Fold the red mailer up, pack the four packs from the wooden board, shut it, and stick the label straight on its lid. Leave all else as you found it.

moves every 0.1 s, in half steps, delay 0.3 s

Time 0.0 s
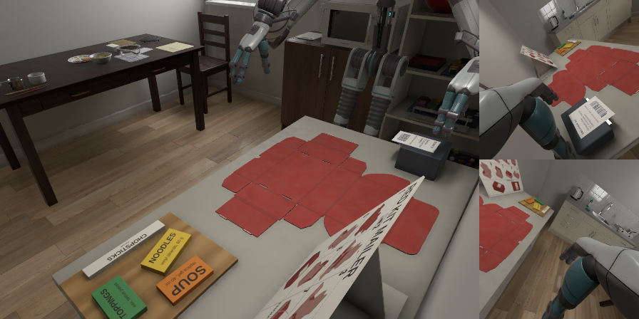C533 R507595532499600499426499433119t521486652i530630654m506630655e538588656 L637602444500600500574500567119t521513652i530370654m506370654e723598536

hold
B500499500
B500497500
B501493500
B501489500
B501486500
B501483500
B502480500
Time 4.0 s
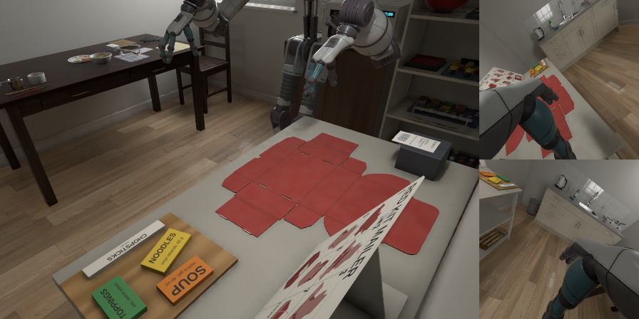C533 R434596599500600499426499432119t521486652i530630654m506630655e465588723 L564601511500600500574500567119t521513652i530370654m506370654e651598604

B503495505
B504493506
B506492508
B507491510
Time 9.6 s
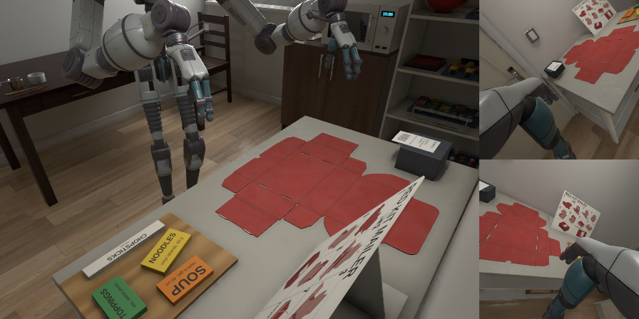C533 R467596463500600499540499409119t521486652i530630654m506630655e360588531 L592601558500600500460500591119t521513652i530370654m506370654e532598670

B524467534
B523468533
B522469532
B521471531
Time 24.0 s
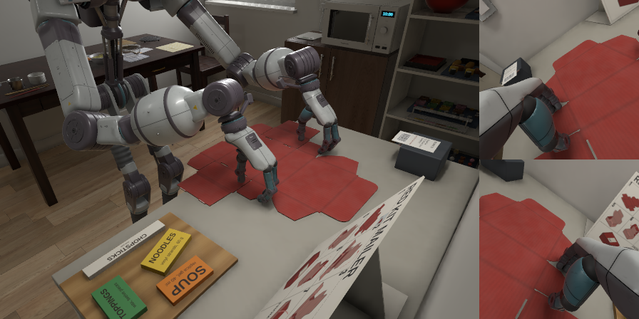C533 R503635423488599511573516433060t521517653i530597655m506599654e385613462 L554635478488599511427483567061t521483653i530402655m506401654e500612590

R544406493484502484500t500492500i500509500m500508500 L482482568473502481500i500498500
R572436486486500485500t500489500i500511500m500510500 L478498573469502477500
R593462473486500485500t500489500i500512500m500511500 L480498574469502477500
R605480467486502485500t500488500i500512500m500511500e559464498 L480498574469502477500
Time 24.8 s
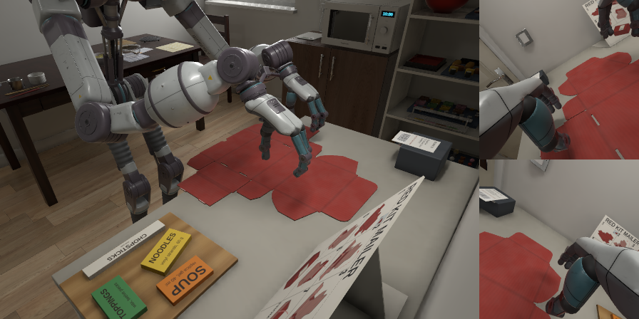C533 R524612417505600495572493431090t521503653i530614655m506613654e398604460 L549628498510598482429520568061t521483653i530402654m506401654e488623626

R610508464 L485518565489500494500
R607518463 L495532542
R600520465 L496542520
R567514476 L500530506
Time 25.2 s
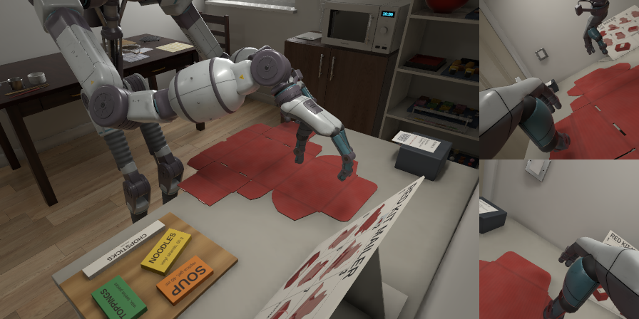C533 R546610410510599489572485432105t522495653i530621655m506620654e413592458 L545627512524590464435542563061t521483653i530402654m506401654e473625649

R529506488 L499514502
hold
Lt499503501
L503508497501500498500
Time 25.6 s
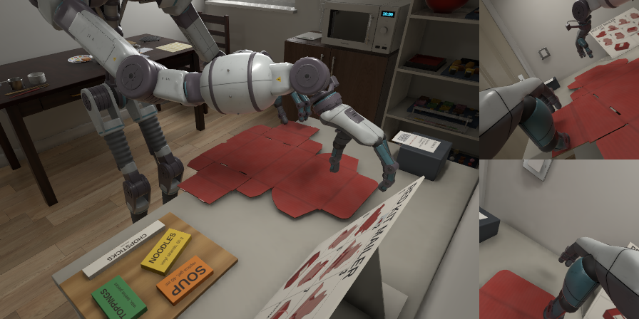C533 R566613403510599489572485432105t521495653i530621655m506620654e432575464 L544633518524589462435544562059t522481653i530402654m506401654e468625657

Lt500505501
L503510499t500506500
Lt499506500
hold
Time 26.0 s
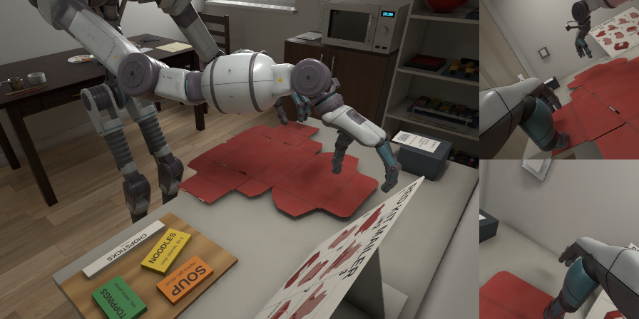C533 R566613403511599489572484432105t521495653i530621655m506620654e432575464 L544633518524590463435543562058t521480653i530402654m506401654e468625657

R503502499 Lt499506501
Lt499507501
hold
hold
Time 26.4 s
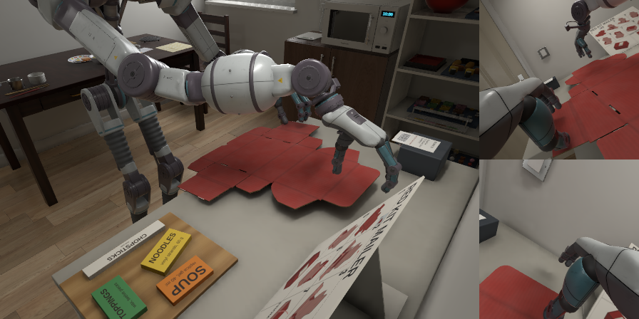C533 R566613403511599488572484432105t521495653i530621655m506620654e432575464 L544633518524590463435543562059t522481653i530402654m506401654e468625656

Lt499508500
hold
Rt502501500i500501499
Rt527512502i501513496m500507500 Lt498508500
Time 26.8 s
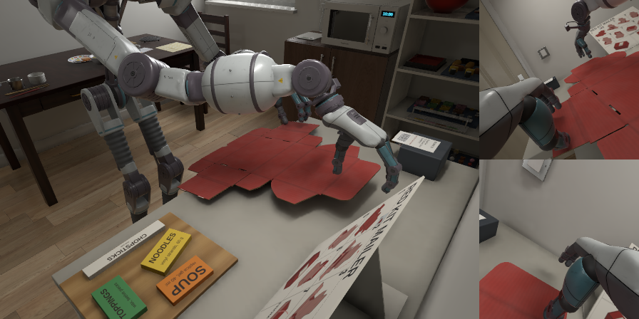C533 R566614403511599488572484432105t521495653i530621655m506620654e432575464 L544633518524590463435544562059t522481653i530402654m506401654e468625656

Rt561548492i504532487m500527497
Rt570581470i506544476m500551486 Lt498509500
Rt541602448i506540472m500556475
Rt499588446i504524480m501535481
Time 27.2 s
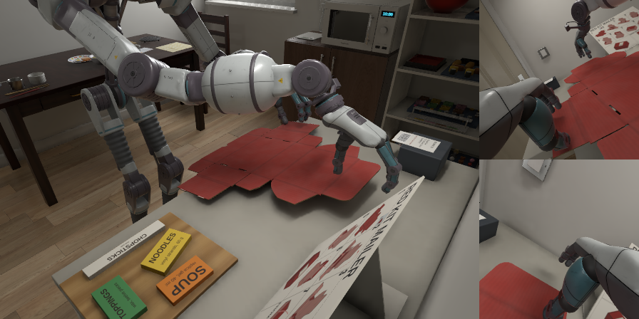C533 R566613403511599488572484432105t528498654i530623654m506622654e432575464 L544633518524590463435544562060t522481653i530402654m506401654e468625656

Rt477555465m501515488
Rt483522486i501504495m500507493
Rt489508497i499489508m500498501 Lt498509500
Rt498500502i497460517m500472515
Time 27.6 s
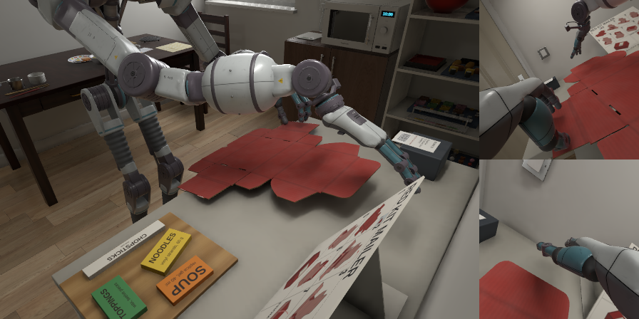C533 R566613403511599489572484432055t598602607i536672626m506682634e432575464 L544633518524589463435544562060t521482653i530402654m506401654e468625656

Rt501496504i497438511m500439517
Rt503496503i498445500m501433506
Rt505495502i499465491m500451493 Lt499508500
Rt505497500
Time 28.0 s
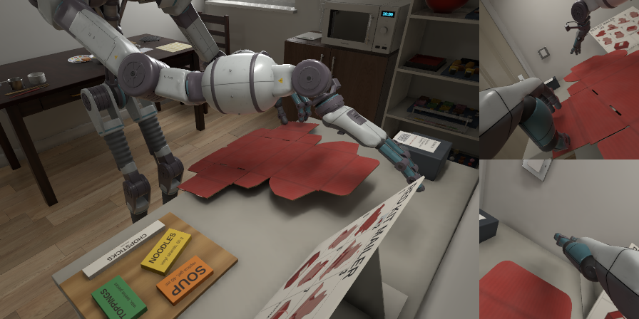C533 R566613403511599489572484432024t578625594i536660633m506678636e432575464 L544633518524589463435544562061t521483653i530402654m506401654e468625656

Rt503497501m500491495 Lt500505500
Ri500499499 Lt500503500
Rt500499501 Lt500501500
Lt501500500
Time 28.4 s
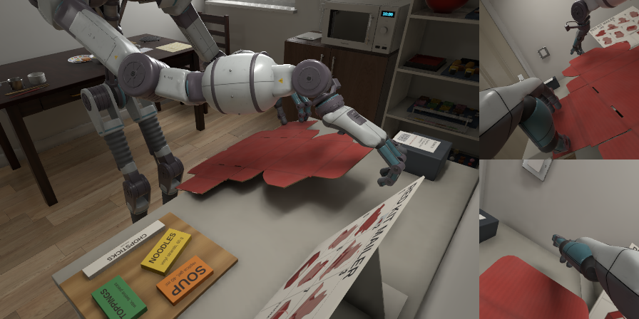C533 R566614403511599489572484432000t582620597i533602631m507608639e432575464 L544633518524590463435544562065t520487653i530402654m506401654e468625656

Lt501499500
L501502498t501498500
L501496498t501497500
L501494498
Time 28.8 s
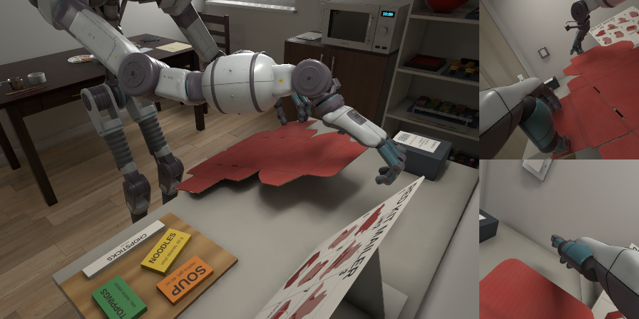C533 R566613403511599488572484432000t583618598i533601630m507605638e432575464 L544633518524590463435544562066t520488653i530402654m506401654e468625656

Lt501496500
Lt501496500
hold
Lt501498500
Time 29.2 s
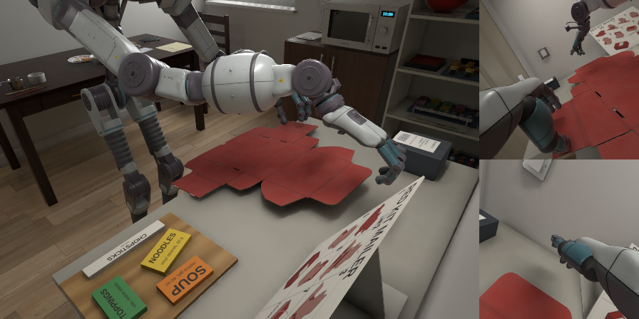C533 R566613403511599488572484432000t583618598i533601630m507605638e432575464 L544632518524590463435544562065t520486653i530402654m506401654e468625656

Lt501498501
hold
L500506500
L500510500t501500500
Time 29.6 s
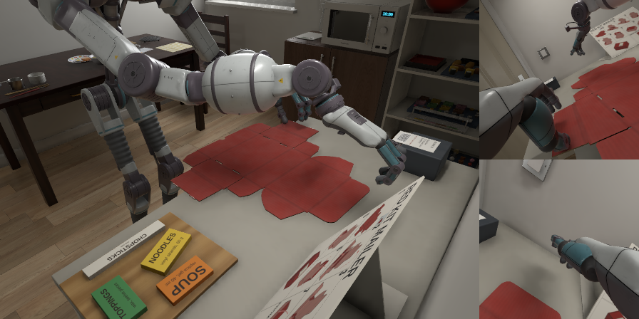C533 R566614403511599488572484432000t583618598i533601630m507605638e432575464 L544632518524590463435544562061t521482653i530402654m506401654e468625656

L501512498t500501500
Lt500502500
Lt500503500
Lt500503500
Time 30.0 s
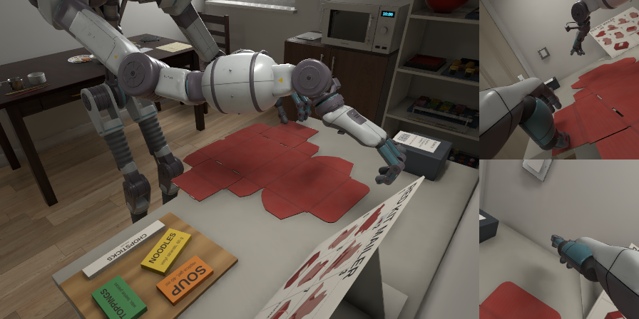C533 R566613403511599488572484432000t583618598i533601630m507605638e432575464 L544632518524590463435544562058t522480654i530402654m506401654e468625657

Lt500504500
hold
hold
Lt500504500
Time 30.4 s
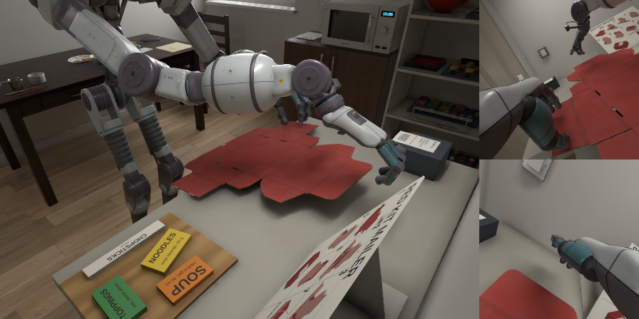C533 R566614403511599489572484432000t583618598i533601630m507605638e432575464 L544633518524590463435543562059t522481653i530402654m506401654e468625656

hold
Lt500505500
hold
hold
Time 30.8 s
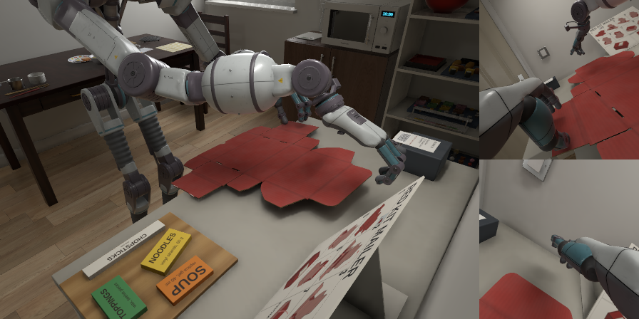C533 R566613403511599488572484432000t583618598i533601630m507605638e432575464 L544633518524590463435543562059t522481653i530402654m506401654e468625656

R484530497i499489495m500488495 Lt500505500
R470560495i499492494m500491494
R461584491t498501500i499492495m500492495 Lt500505500
R465578491t496502500i500494497m500493497 Lt500506501
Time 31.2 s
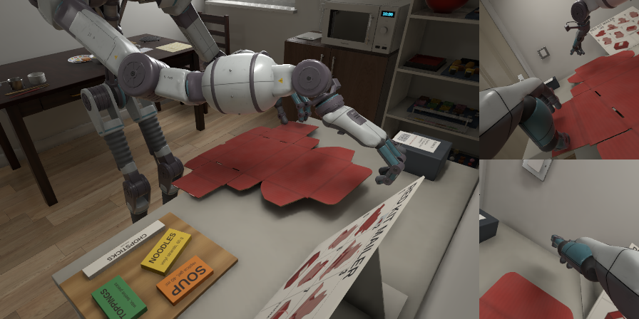C533 R566614403511599488572484432000t583618598i533600630m507605637e432575464 L544633518524590463435543562060t522482653i530402654m506401654e468625656

R478580497t501500500i500498501m500498500
R487582502 Lt500506501
R488570511 L502508501
R484552518
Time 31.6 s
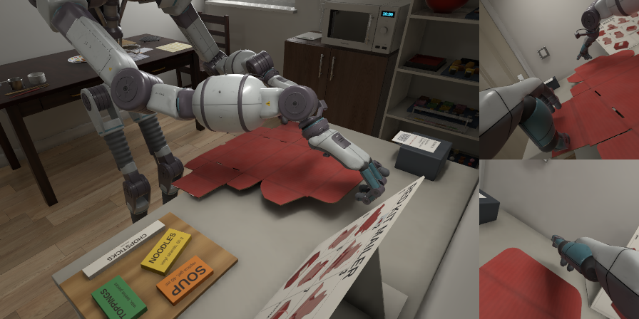C533 R558631401511599489572484432000t581619598i533589624m507592631e425586464 L544633518524590463435544562060t521482653i530402654m506401654e468625656

R477530524e466536500
R475510525 L501506498t499506500
R482500517 L503490497500500500500t499507500
L507474492503500503500
